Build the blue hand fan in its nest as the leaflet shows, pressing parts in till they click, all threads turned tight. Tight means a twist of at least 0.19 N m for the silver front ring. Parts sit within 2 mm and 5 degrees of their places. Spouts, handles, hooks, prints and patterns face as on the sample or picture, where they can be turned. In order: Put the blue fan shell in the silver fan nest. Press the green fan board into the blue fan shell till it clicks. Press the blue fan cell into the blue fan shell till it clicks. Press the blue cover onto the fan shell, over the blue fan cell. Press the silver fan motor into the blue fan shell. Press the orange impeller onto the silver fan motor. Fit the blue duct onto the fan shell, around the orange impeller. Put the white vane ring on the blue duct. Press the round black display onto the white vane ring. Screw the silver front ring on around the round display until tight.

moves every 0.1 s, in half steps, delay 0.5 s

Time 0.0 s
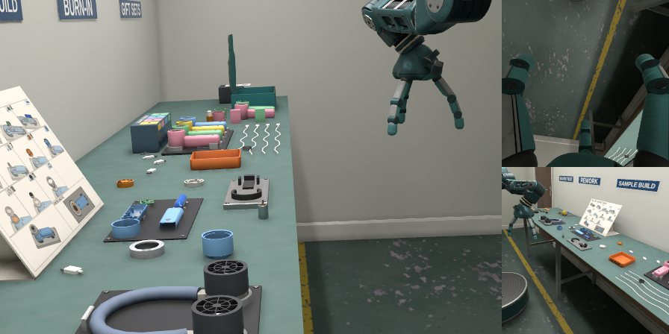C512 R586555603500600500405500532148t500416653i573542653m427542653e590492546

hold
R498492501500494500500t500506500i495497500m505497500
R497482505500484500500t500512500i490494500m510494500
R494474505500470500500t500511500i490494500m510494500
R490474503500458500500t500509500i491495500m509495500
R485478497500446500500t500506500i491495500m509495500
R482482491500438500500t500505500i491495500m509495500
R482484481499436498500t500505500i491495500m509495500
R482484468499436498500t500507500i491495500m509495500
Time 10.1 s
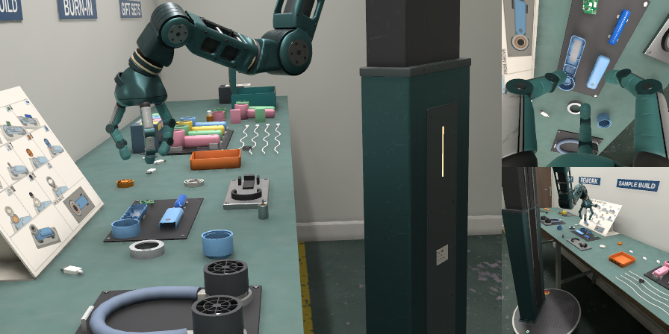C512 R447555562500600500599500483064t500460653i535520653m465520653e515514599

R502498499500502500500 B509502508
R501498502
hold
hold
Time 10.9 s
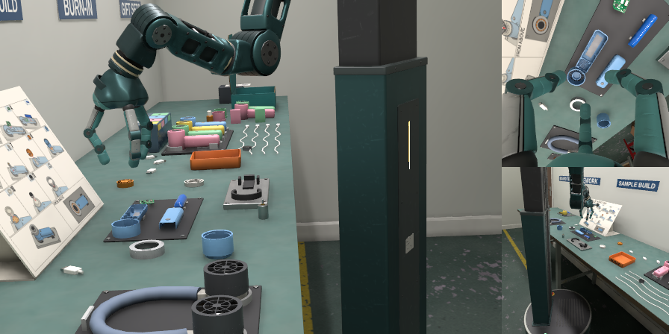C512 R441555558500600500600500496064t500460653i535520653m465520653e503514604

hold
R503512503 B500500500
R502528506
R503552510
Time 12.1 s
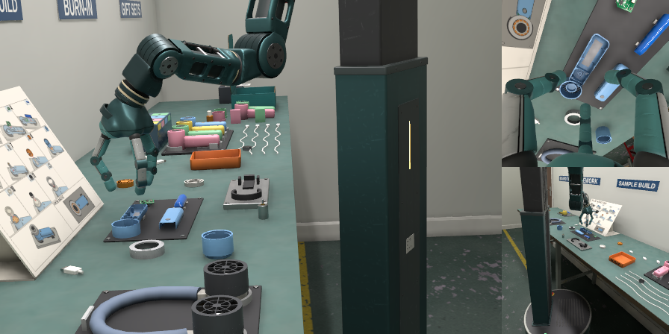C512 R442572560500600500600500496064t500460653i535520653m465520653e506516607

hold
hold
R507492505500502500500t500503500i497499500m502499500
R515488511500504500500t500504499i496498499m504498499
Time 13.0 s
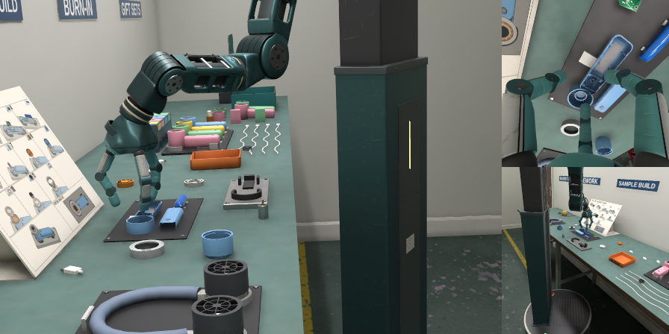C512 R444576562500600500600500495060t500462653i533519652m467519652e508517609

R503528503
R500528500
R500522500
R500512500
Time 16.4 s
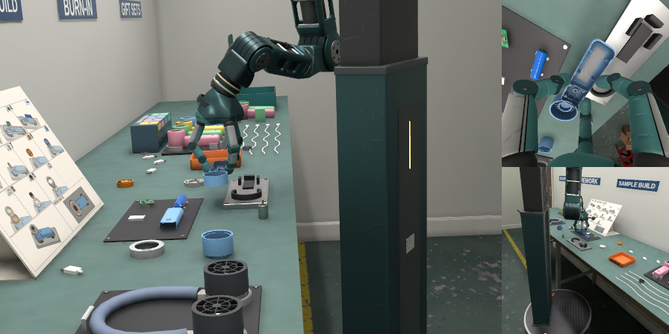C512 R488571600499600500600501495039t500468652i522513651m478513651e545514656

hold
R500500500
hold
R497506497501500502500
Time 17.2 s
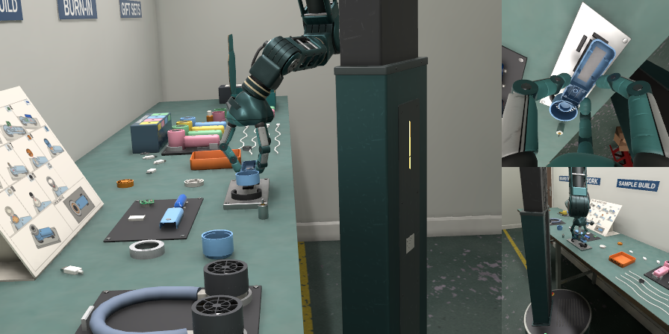C512 R499574609500600500600500496039t500468652i522513651m478513651e546509667

R500516500
R500516500
R500516500
hold
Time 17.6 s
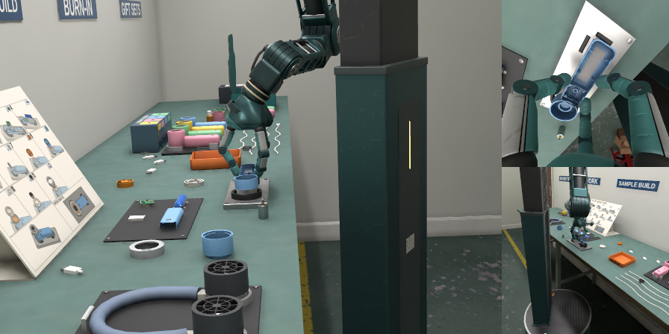C512 R498577608499600501600501496039t500468652i522513651m478513651e544510666

R500504500
hold
hold
hold
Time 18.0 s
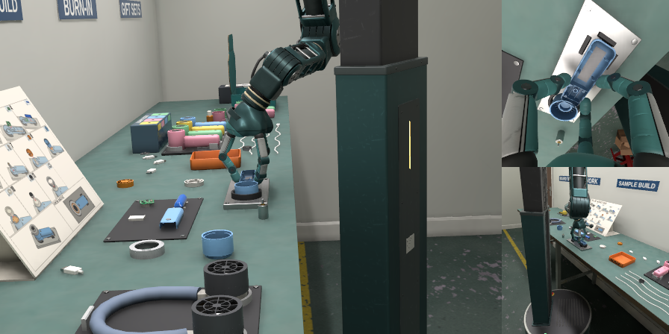C512 R498580608499600501600501496039t500468652i522513651m478513651e544510666

Rt500506498i497499499m502499499
Rt500500499i504503501m496503501
Rt500496500i509505501m491505501
Rt500496500i510506501m490506501
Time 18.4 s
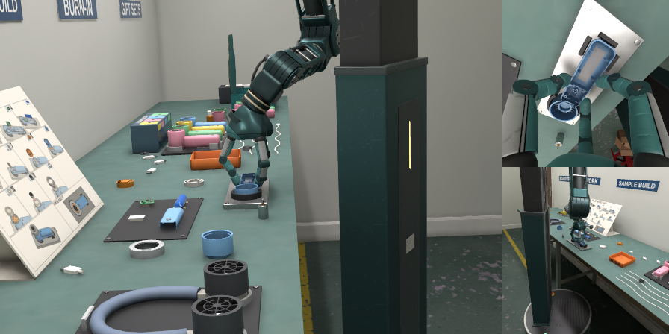C512 R498581608498600501600502496039t500468652i522513651m478513651e544510666

Rt500496501i509505501m492505501
Rt500498501i504502501m497502501
Ri501500500
R500498500
R500488500
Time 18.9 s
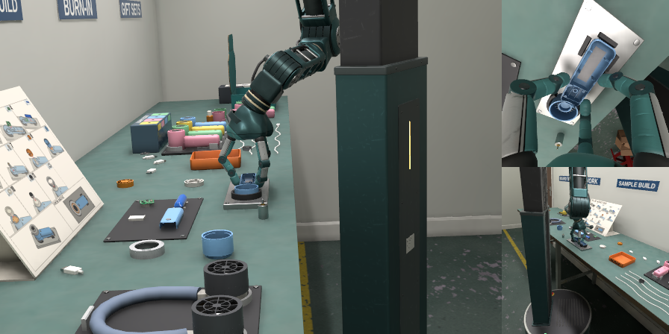C512 R498581609499600501600501496052t500465652i529517652m471517652e544510666

R500476500
R500472500
R500478500
R500488500
hold
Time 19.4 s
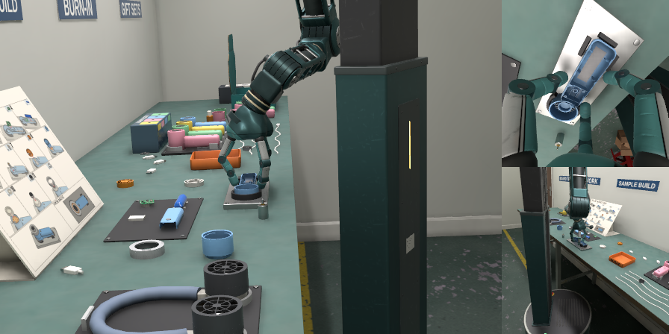C512 R498581609499600501600501496058t500463653i532519652m468519653e544510666

hold
hold
Rt500498500i502501501m498501500
Rt500487503i511507503m488507503
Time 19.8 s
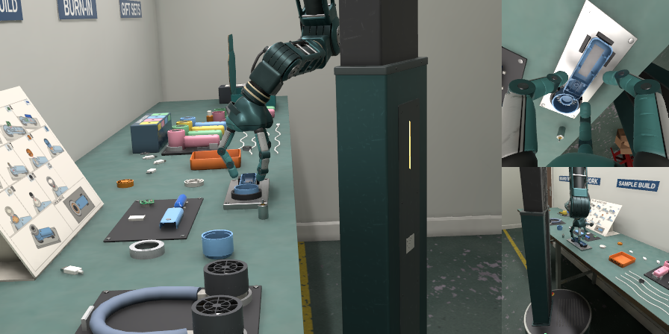C512 R498576608499600501600501496058t500463653i532519652m468519653e544510666

Rt500470503i526515503m474515503
Rt500463500i535520500m465520500
R500498500t500468497i530518497m470517497
Rt500479496
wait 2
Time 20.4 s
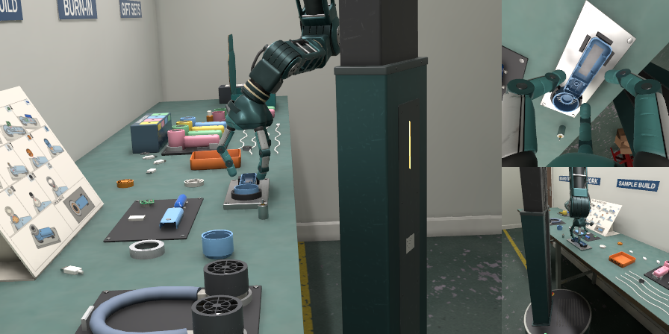C512 R498576609499600501600501496083t500450656i543525655m457525656e544510666

Rt500499500
Rt500504501i498499500m501499500
R497496500500502500500t500515500i494496500m506497500
R492490499500504500500t500513500i489494500m510494500
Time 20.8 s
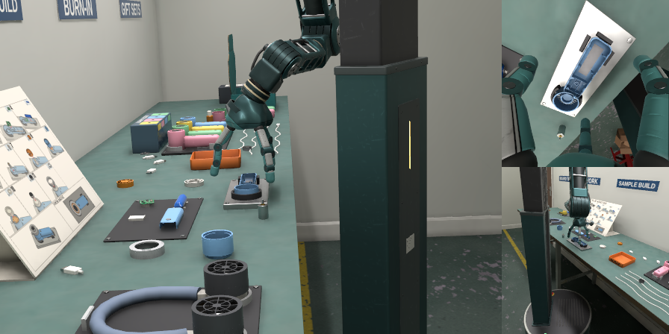C512 R498576609499600501600501496148t500417653i571541653m429541653e544510666

R482486494500508500500t500509499i490494500m509495500
R474488490500514500500t500505500i490494500m509495500
R466490489500518500500t500505500i490494500m509495500
R456492487500522500500t500505500i490494500m509495500
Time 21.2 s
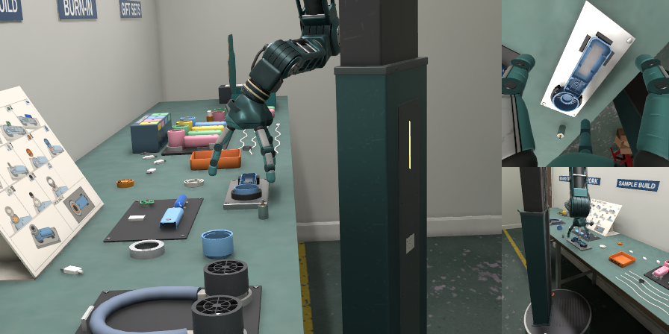C512 R498576609499600501600501495145t500420653i570540653m430541653e545510666

R447494486500526500500t500505500i490494500m509495500
R440496484500530500500t500507500i490494500m509495500
R436498482500532500500t500508500i490494500m509495500
R435500481500532500500t500508500i490494500m510495500
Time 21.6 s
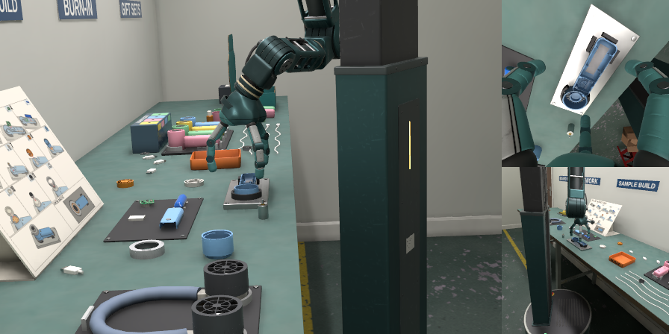C512 R493573607499600501599501487118t500432653i557533653m441534653e546513660

R435502481500534500500t500508499i490494494m510494499
R435504481500534500500t500508500i490494490m510494495
R434504479500532500500t500508500i490494486m510494490
R432506481500532500500t500510498i496498494m511494486
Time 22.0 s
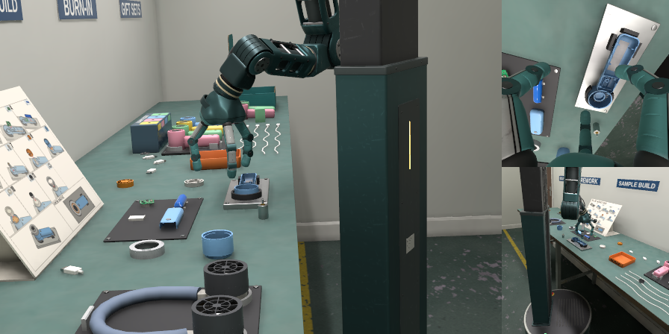C512 R481572604499600501594501466095t500440653i545526653m452528653e543518646

R434508482500534500500t500512493i496498494m506496491
R436510482501534502500t500512489i497498496m503498493
R438512481500532503500t500512486m502499496
R442514483498530501500t500508496i498499498m503498497
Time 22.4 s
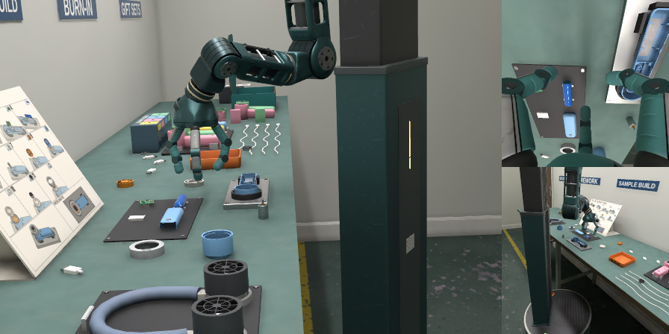C512 R467573600500600500583500445069t500450653i532518643m465520648e531521633

R447516486500526500500t500497502i500500499m500500499
R454516488500522500500t500498500m501500500
R466518489500518500500t500501497i499500500
R475518492500512500500t500503498i496498499m504498499
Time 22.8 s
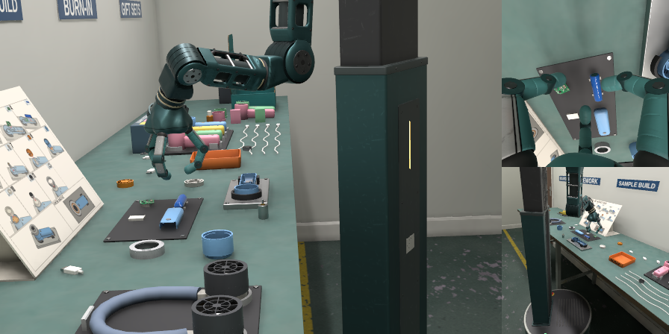C512 R453575596500600500568500426050t500465642i527516637m472516637e518521622

R486516496500508500500t500502498i500500501m500500501
R493512498t500501497m499500500
R497508500i502501501
hold
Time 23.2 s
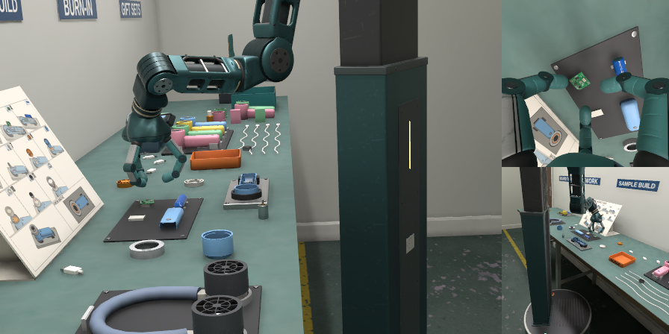C512 R444578593500600500555500417048t500465641i527516636m473516636e510519617

hold
hold
R500494500498510504500
R499488498496520508500
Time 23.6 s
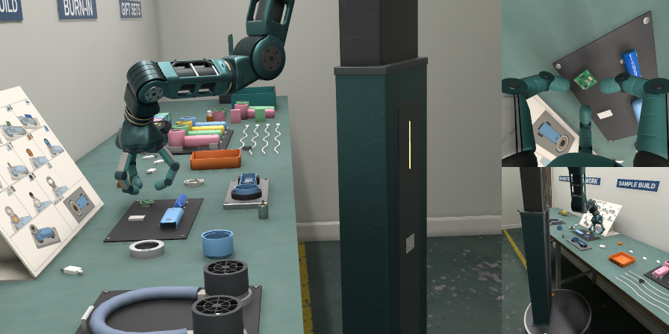C512 R442581592500600500551500414046t500468637i526515637m473515636e505517614

R497488500493534511500
R494490499491546515500
R493490498489554515500
R492490496484558515500
R493492498481560515500
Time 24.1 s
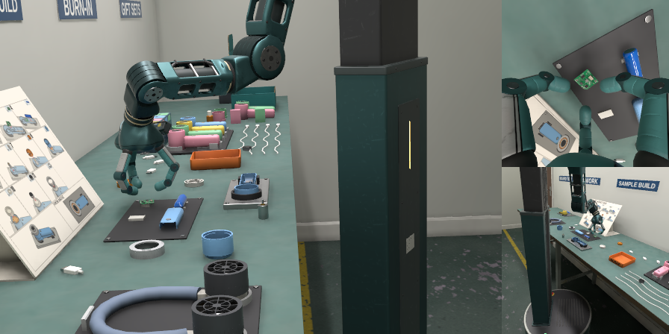C512 R441581592498600499547500412046t500468636i527515637m473516636e505517614

R494494499481560515500
R494496499479560512500
R493496498476560512500
R493498498475560510500
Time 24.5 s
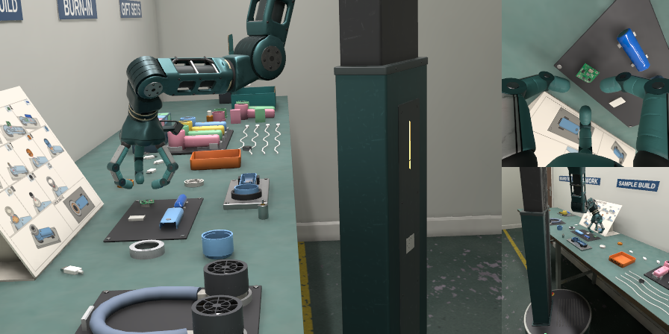C512 R440578592487599494515496401046t500468636i527515637m473516636e505517614

R494498499474558509500
R494496499471558506500
R496496498471558503500
R497498500472558500500
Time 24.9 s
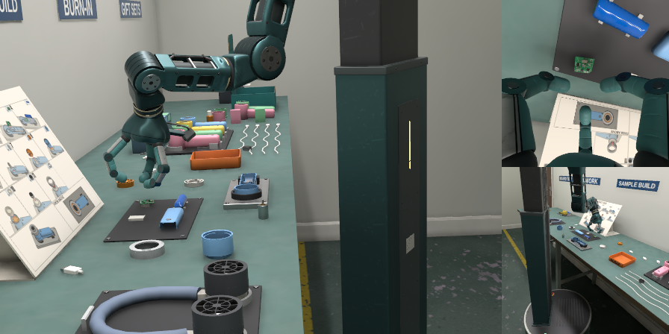C512 R438577591473596489473481406046t500468636i527515637m473516636e505518616

R500500500472558497500
R500500500471558493500
R500500500473558489500
R501500502476558486500
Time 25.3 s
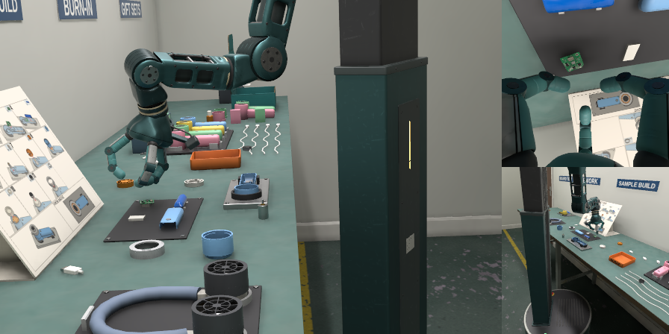C512 R437576590462591484439462431046t500468636i527515637m473516636e506518618

R504500502478558482500
R505502503479558478500
R507504505483558476500
R508504506487558475500
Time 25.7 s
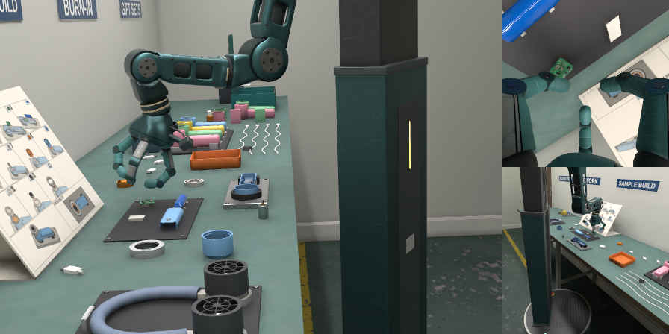C512 R436576590458589483416455471046t500468636i527515637m473516636e507519620

R508504506490558472500
R508504506493558472500
R509504505494558474500
R509506505497558474500
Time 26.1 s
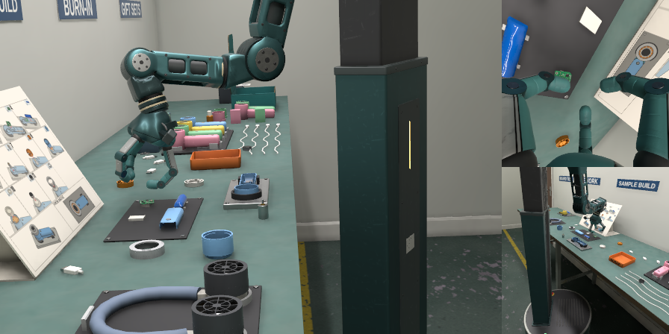C512 R437577591464592486407466515046t500468636i527515637m473516636e505518622

R509508505498558473500
R509510505501554476500
R508510506503548479500
R507512505504536486500
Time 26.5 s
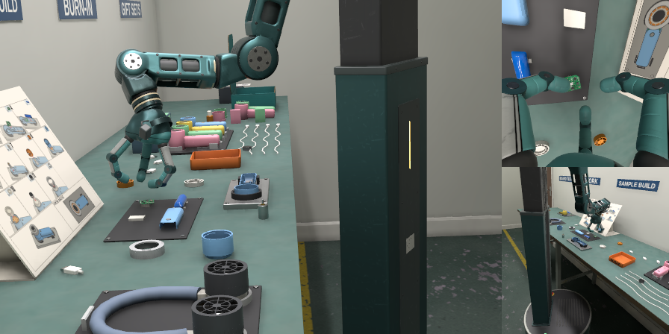C512 R440578592478597492418486555046t500468636i527515637m473516636e502517622

R504512502504522492500
R504510502502510496500
hold
hold
